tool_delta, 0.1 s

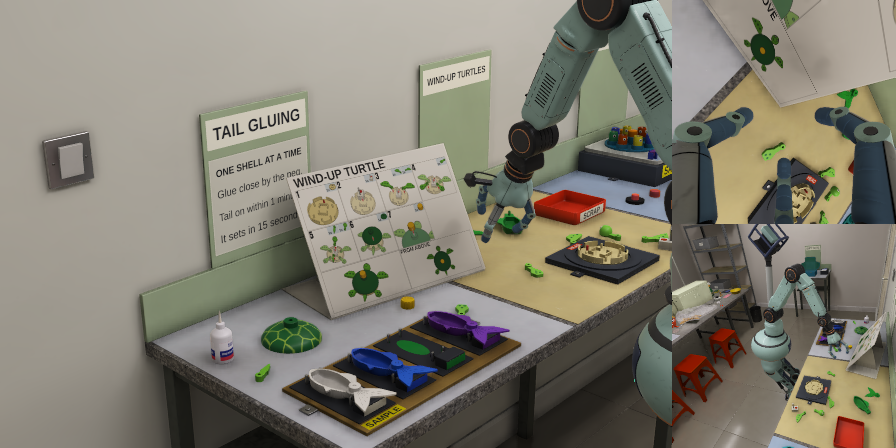R 325 694 1876, -20 88 42, 51 -27 82, 79, tips 0 -47 147, 41 24 146, -41 24 146. Base. Camera 823, -1 34 94, 100 3 0

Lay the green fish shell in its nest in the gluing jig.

R507552521495497507501t500500500i500500500m500500500 B500500500
